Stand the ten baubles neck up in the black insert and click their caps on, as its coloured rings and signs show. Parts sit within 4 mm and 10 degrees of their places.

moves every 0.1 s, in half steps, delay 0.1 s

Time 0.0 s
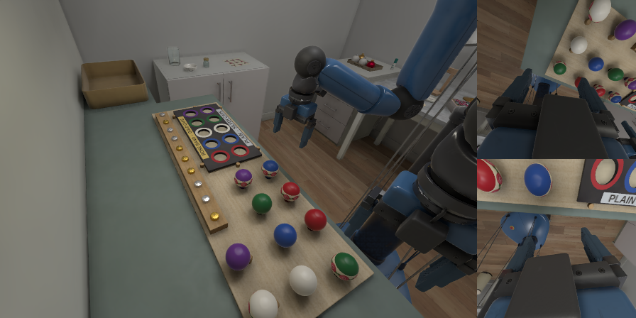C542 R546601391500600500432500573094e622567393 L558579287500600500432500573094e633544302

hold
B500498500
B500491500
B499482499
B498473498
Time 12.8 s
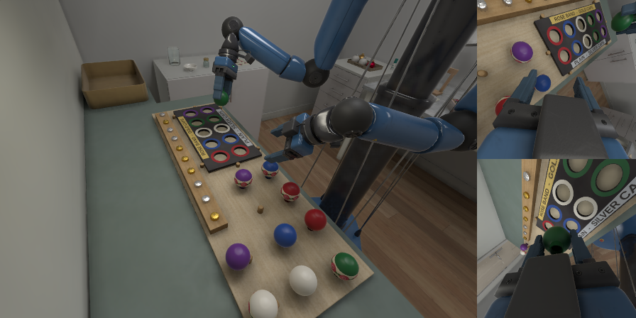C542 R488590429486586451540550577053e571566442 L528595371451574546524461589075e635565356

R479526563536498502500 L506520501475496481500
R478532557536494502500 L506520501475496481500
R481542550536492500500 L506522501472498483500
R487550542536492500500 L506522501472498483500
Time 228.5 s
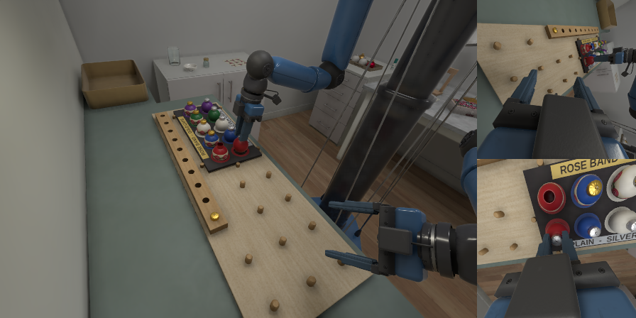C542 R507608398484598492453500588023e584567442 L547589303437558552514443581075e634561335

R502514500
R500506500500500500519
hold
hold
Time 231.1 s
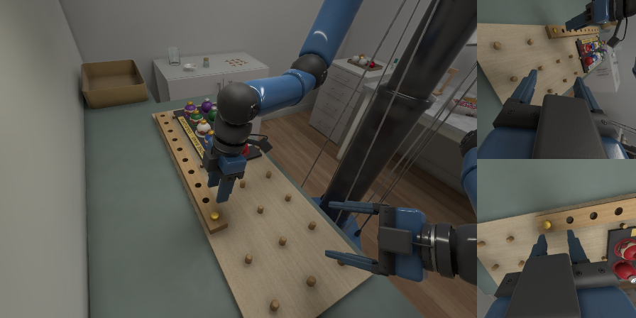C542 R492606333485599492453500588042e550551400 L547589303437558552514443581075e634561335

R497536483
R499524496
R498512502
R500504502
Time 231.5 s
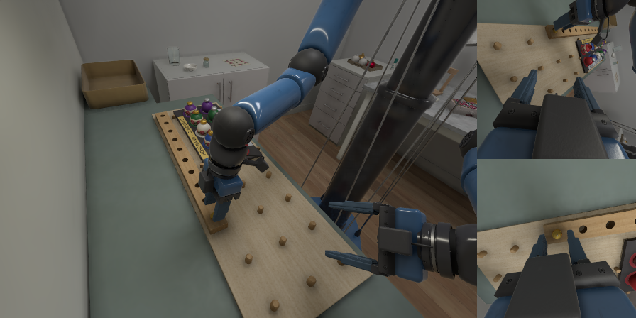C542 R490613327485599492453500588042e548548395 L547589303437558552514443581075e634561335

hold
hold
R500514500
R498528500
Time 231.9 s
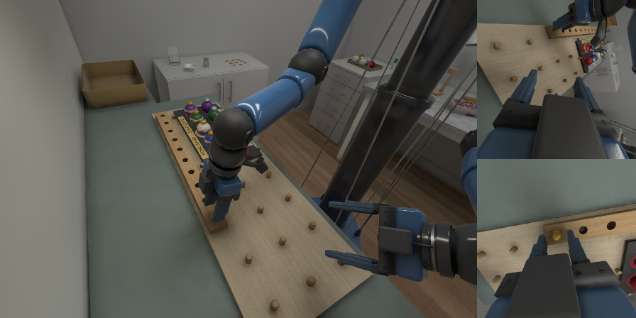C542 R490614328485598492453500588042e548548396 L547589303437558552514443581075e634561335

R498528500
R500522500
hold
R500502500
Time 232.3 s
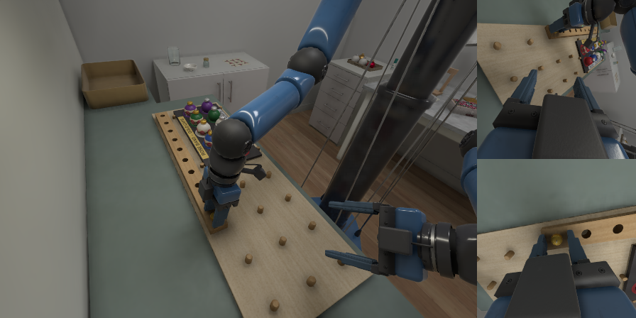C542 R490620327485599492453500588042e547547395 L547589303437558552514443581075e634561335

R500502500500500500460
R500502500500500500460
R500502500500500500460
hold
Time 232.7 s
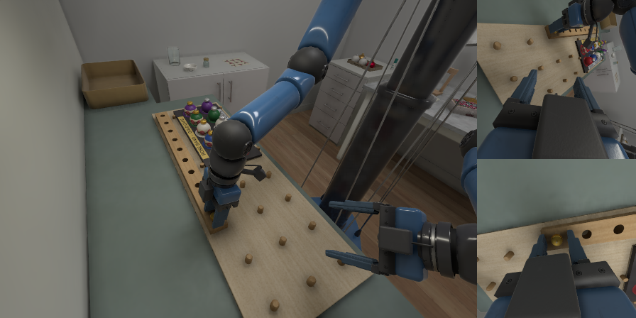C542 R490620327485598492453500588042e547547394 L547589303437558552514443581075e634561335

hold
R500502502500500500471
hold
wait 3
R500490500
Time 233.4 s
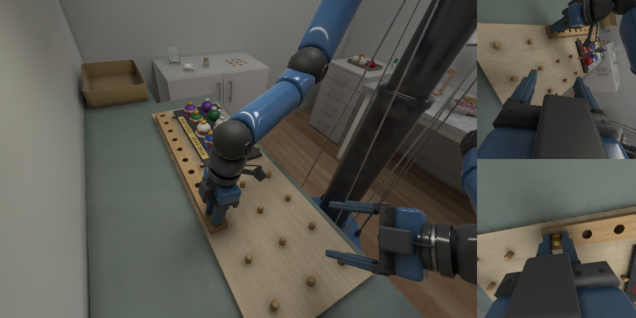C542 R490620327485598492453500588023e547547394 L547589303437558552514443581075e634561335

R500474502
R500458502
R501446506
R501436520
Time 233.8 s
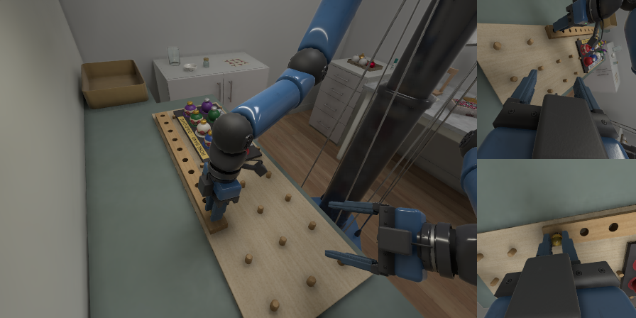C542 R490615328484598492453500588023e548548396 L547589303437558552514443581075e634561335

R502434537
R501448563
R500464585
R500482595
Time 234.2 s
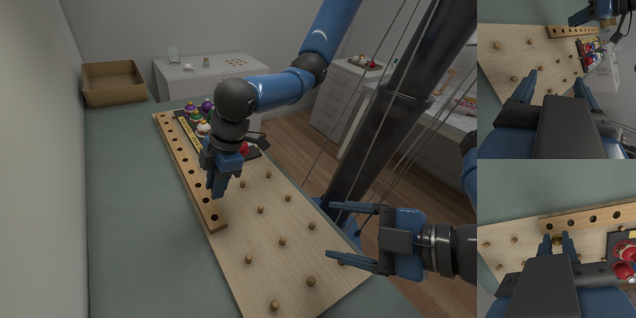C542 R490601336484598492453500588023e550552402 L547589303437558552514443581075e634561335

R501494600
R501500602
R501502600
R501502598
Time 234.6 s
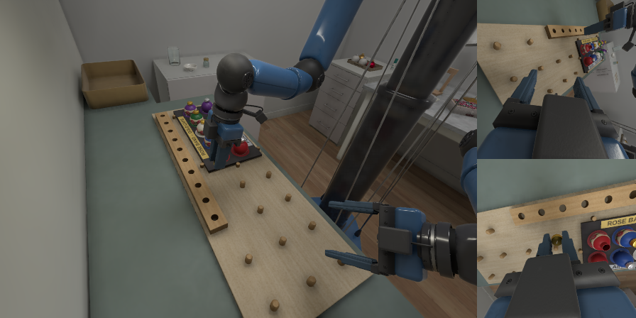C542 R490599358485598491453500588023e556560416 L547589303437558552514443581075e634561335

R500500593
R502502584
R502504571
R500506557
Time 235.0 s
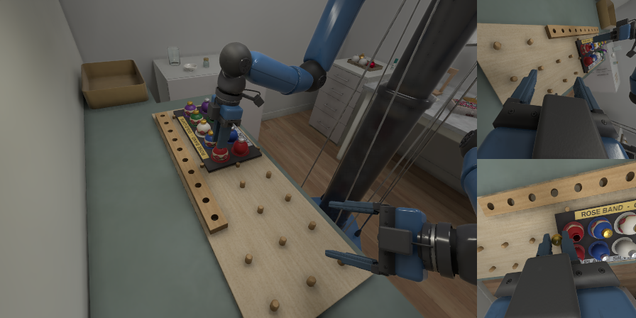C542 R491599378485598491453500588023e563564427 L547589303437558552514443581075e634561335

R499508542
R500508526
R500508514
R501506506
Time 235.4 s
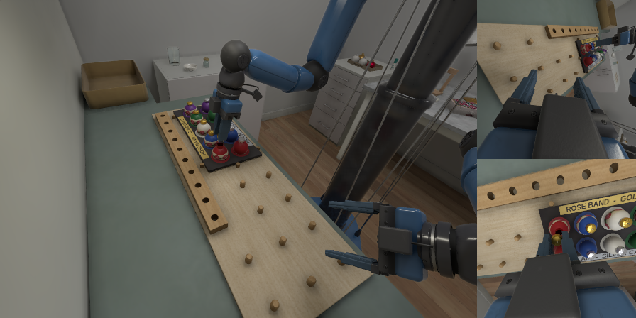C542 R491601388485598492453500588023e566565431 L547589303437558552514443581075e634561335

hold
hold
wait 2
R498504500
R496508499
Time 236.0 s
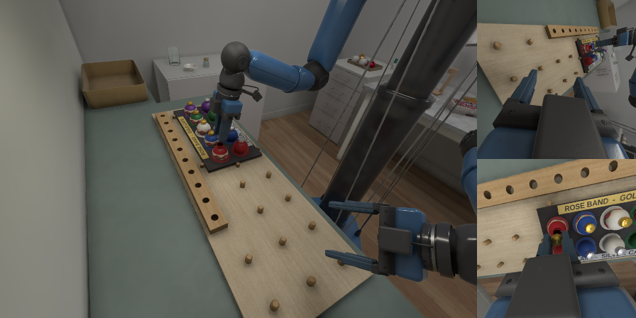C542 R491601389485598492453500588023e567565431 L547589303437558552514443581075e634561335

hold
R500504500
R500506500
R500508500
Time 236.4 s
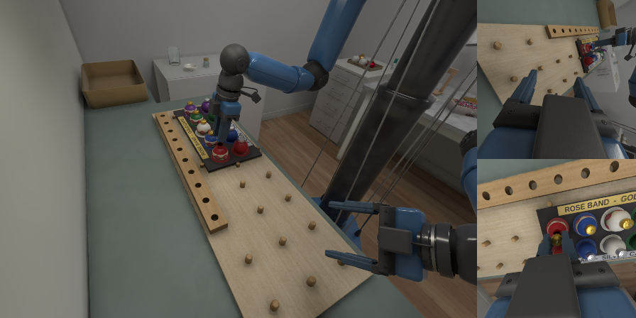C542 R490603389485598492453500588023e567565431 L547589303437558552514443581075e634561335

R500512500
R502518500
R502518500
R500516500
